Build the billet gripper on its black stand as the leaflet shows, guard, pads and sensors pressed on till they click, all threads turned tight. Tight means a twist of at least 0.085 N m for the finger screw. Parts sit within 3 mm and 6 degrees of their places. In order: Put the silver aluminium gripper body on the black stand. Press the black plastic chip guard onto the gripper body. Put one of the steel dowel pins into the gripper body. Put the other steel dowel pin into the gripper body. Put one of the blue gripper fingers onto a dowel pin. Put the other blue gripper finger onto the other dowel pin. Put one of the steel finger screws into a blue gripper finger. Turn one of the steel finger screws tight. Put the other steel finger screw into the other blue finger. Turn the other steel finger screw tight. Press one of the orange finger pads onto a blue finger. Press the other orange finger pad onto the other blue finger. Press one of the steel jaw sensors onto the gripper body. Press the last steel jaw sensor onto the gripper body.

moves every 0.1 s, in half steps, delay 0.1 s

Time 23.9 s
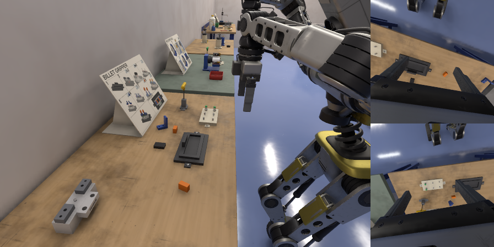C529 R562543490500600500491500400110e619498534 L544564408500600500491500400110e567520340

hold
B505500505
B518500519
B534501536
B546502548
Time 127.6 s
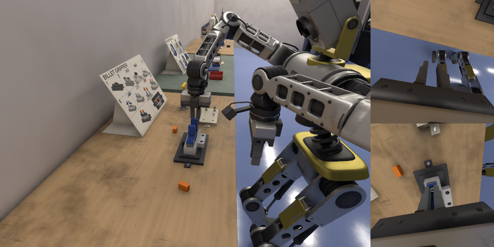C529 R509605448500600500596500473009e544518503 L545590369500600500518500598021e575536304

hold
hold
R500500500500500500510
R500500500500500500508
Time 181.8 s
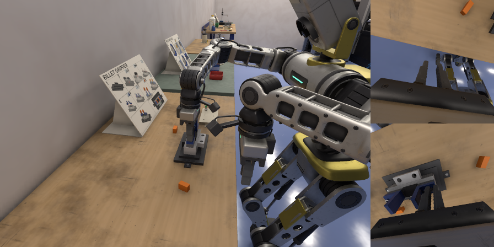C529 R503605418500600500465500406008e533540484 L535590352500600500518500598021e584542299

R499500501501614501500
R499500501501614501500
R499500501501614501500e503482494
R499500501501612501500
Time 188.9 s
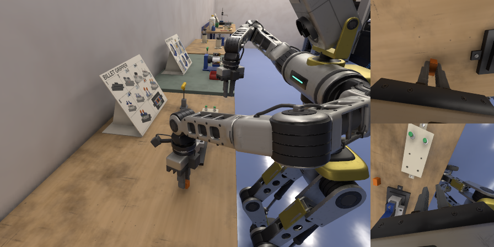C529 R547589484500600500593500538019e582527547 L498619379500600500550500586015e544544327

L510426574500482500500
L512430582499482499500
L513434587499482499500
L513440589500482500500e480462563
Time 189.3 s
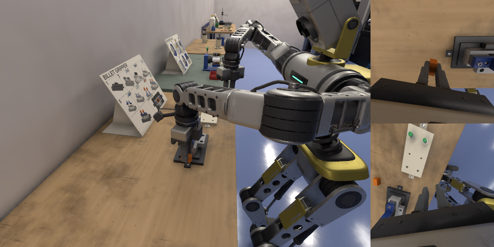C529 R547589484500600500593500538019e582527547 L500604394500600500540500592015e541537335

L513444592500480500500
L513450595500482500500
L513464592500484500500
L514480584501484501500
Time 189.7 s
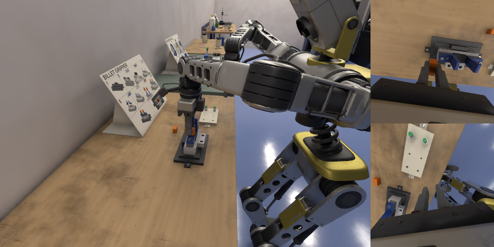C529 R547589484500600500593500538019e582527547 L503592413500600499527501596015e536530350

L508502558503488500500
L504518530
L500518508500498500500
hold
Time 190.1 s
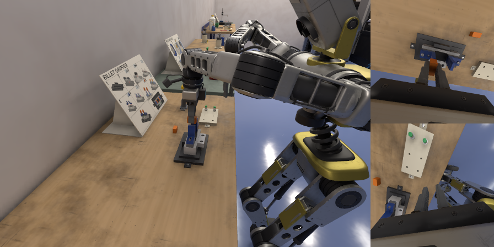C529 R547589484500600500593500538019e582527547 L505591426500600500519500598015e534529361

L500500500
hold
L500500500
L500502500
L500504500
L500506500
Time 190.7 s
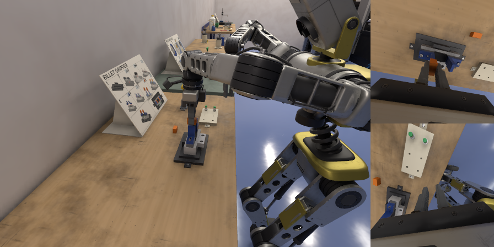C529 R547589484500600500593500538019e582527547 L505592427500600500518500598015e534530361

L500506500
L500510500
L500514500
L500510500
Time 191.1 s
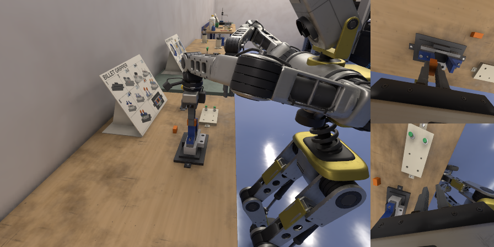C529 R547589484500600500593500538019e582527547 L505593426500600500518500598015e534531361

hold
hold
L500510500
L500520500
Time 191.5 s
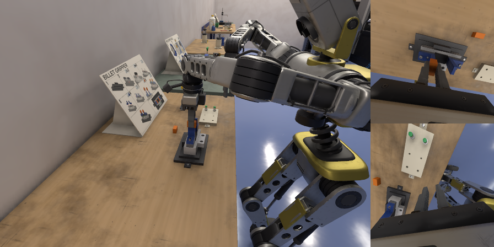C529 R547589484500600500593500538019e582527547 L505595426500600500518500598015e534531361

L500524500
L500520500
L500520500
L500526500
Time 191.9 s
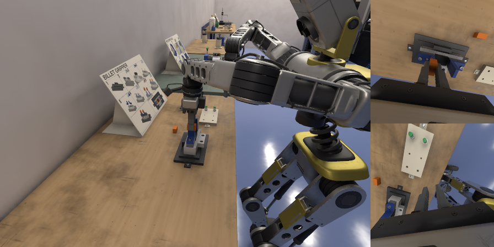C529 R547589484500600500593500538019e582527547 L505598426499600500518500598015e533533361

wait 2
L500518500
L500510500
L500502500
L500496500
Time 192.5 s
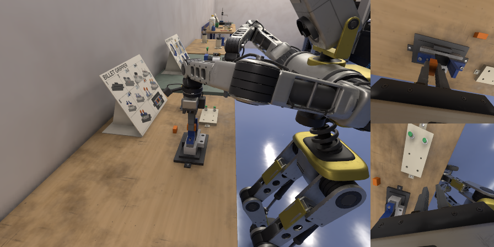C529 R547590484500600500593500538019e582527547 L505598426500600500518500598015e533533361

hold
L500494500
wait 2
L500494500500500500511
hold
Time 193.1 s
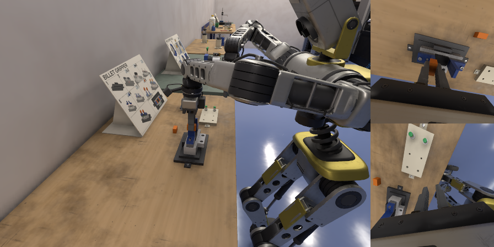C529 R547589484500600500593500538019e582527547 L505598426500600500518500598015e533533361

hold
hold
R489504497500502500500 L500492500
R469508491500506500500 L500474500
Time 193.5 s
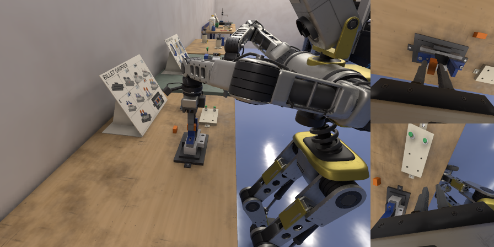C529 R547589484500600500593500538019e582527547 L505597426500600500518500598026e533532361

R444512484500514500500 L504460493
R420518477500520500500 L513454482
R406524471500522500517 L526456461
R399528469500524500500 L541464439e526470431
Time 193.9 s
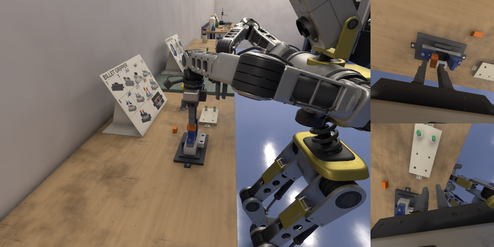C529 R536592481500600500596499529019e573524542 L506590425500600500518500598026e535529359

R396530469500526503500 L553474422
R398532468500526503500 L559482417
R399534469499524501500e435508435 L559488417
R399536469499524501500e438516432 L559492417
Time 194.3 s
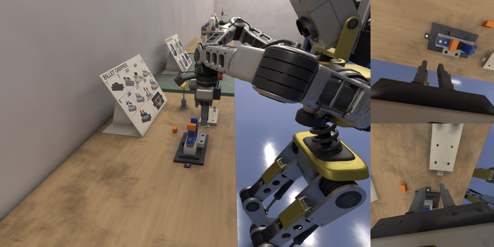C529 R515599474501600500599499511036e557524529 L516583410500600500518500598026e541524342

R402540472500526503500 L560496415
R409546474500524503500 L559500414
R427548478500520503500 L557504415
R454542486500516500500 L557508415
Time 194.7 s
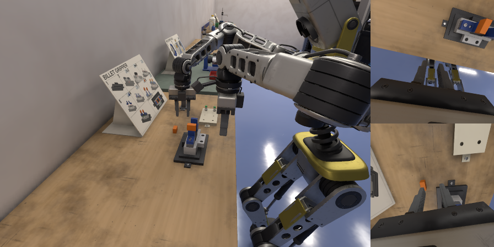C529 R494607468500600500600500493036e544529514 L529582392500600500518500598026e553525323

R478530494500510500500 L557514418e577528427
L554520424e578532434
R499502501500500503500 L542526440
L528530462
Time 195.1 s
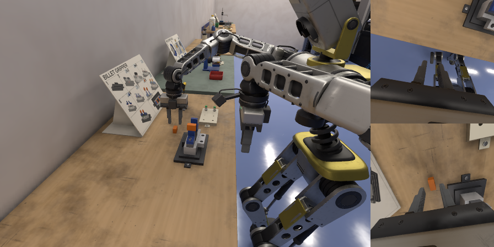C529 R488614466501600500599499485036e540534509 L541585374500600500518500598026e569532308

L513526482
R500500500 L504512493
hold
hold
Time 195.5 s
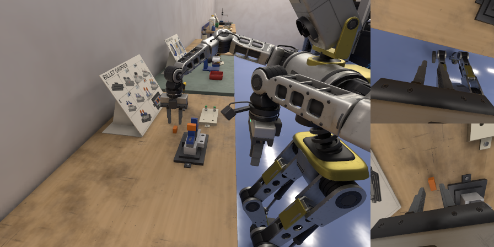C529 R488614466500600500599500486036e540534509 L545590369500600500518500598026e575536304

hold
hold
R500520500
R500540500500498500500
R500548500
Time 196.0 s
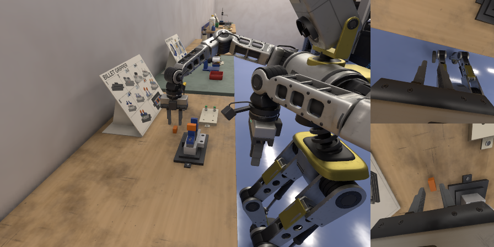C529 R488617466500600500599500486036e540535509 L545590369500600500518500598026e575536304

R500540500500498500500
R500524500
R500508500
hold
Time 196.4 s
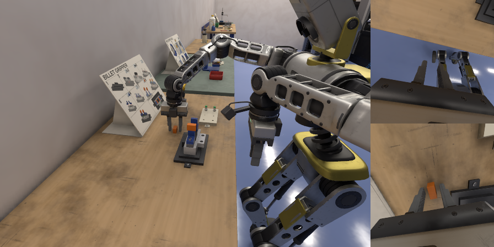C529 R488624466500600500599500487036e538539508 L545590369500600500518500598026e575536304

R500500500500500500465
hold
hold
hold
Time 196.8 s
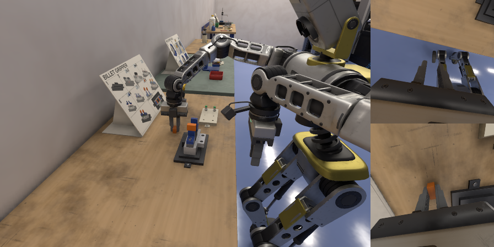C529 R488624466500600500599500487016e538539508 L545590369500600500518500598026e575536304

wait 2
R501480499500490500500
R506458494500478500500
R512438483500458500500 L500500500
R520426472500438500500
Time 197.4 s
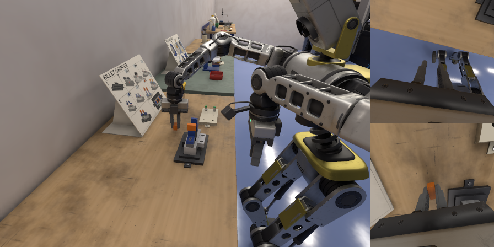C529 R488618465500600500600500498016e539537509 L545590369500600500518500598026e575536304

R529418461500426500500
R535418456500422500500
R537420451501422499500
R539424449500422497500
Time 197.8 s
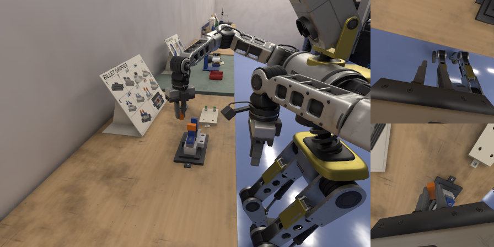C529 R495600457499600500586500551016e542529509 L545590369500600500518500598026e575536304

R542430443499422499500
R544442442500424500500e503472477
R541472447500434500500e499482476
R534500457500446500500
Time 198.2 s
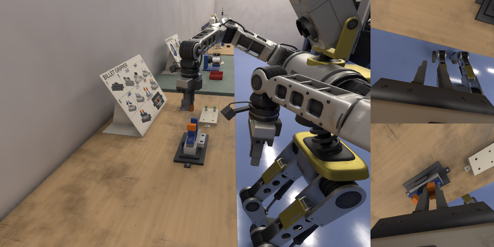C529 R504587445499600500545500589016e543523506 L545590369500600500518500598026e575536304

R519524474499460499500
R507532490499472499500
R501524499
R500510500500496500500
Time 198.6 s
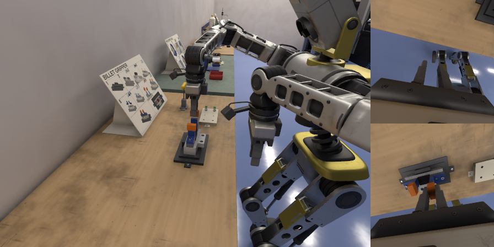C529 R508591440500600500520500598016e541524503 L545590369500600500518500598026e575536304

hold
hold
R500500500503500511500
R500500500504500521500
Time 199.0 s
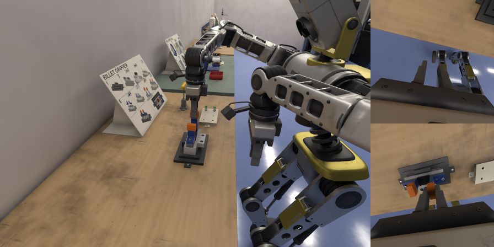C529 R508592440500600500519500598016e541525503 L545590369500600500518500598026e575536304

R500500500506500530500
R500500500506500536500
R500500500508500537500
R500498500508500537500
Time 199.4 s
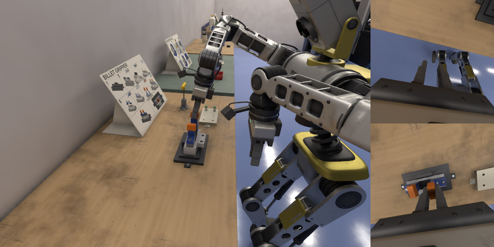C529 R508592440476597505519500598016e543521504 L545590369500600500518500598026e575536304

R500498500505500531500
R500500500505500523500
R500502500503500511500
R499506501
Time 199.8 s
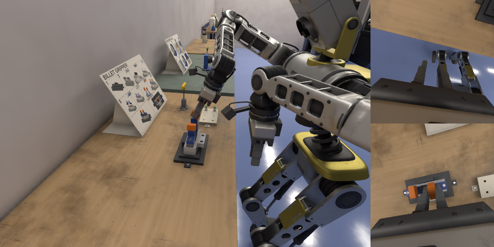C529 R508592440457590509519500598016e545516502 L545590369500600500518500598026e575536304

R499514501500500500500
R499520501
hold
hold
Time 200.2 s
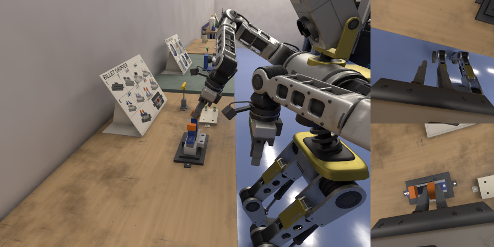C529 R508592440455589508519500598016e545516501 L545590369500600500518500598026e575536304

R499510501
R499502501499500493500
R497498500498500483500
R497498500495500474500
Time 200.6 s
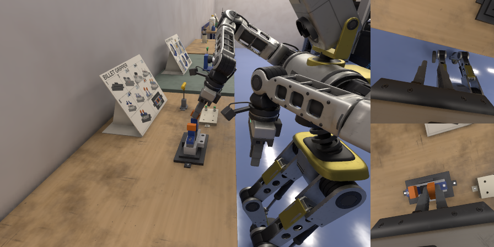C529 R508592440458591508519500598016e545516501 L545590369500600500518500598026e575536304

R500500500494500467500
R501502501492500466500
R500500500492500466500
R500498500494500467500
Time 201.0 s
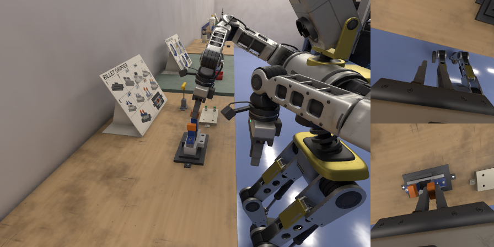C529 R508592440480598504519500598016e543520504 L545590369500600500518500598026e575536304

R500500500495500472500
R500500500496500479500e493510493
R499500499497500489500
hold
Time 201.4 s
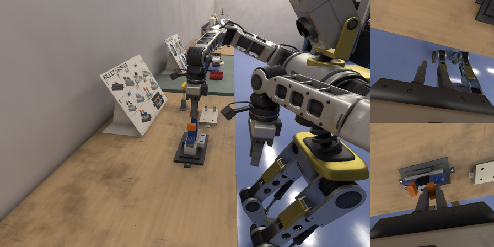C529 R508591440499600500519500598016e541524503 L545590369500600500518500598026e575536304

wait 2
R500502500
R500506500
R501508501
R501508501
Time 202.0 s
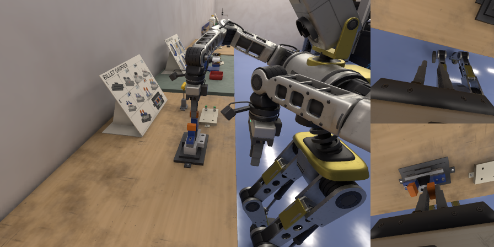C529 R507592440500600500519500598016e541524503 L545590369500600500518500598026e575536304

R500510500
R500514500
R500510500
hold
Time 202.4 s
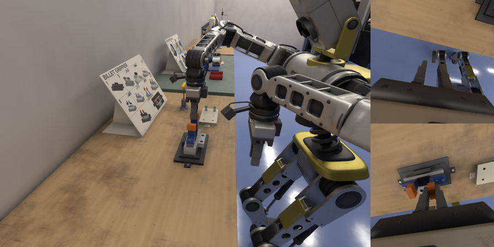C529 R508594440500600500519500598016e541525503 L545590369500600500518500598026e575536304

hold
R500510500
R500520500
R500524500
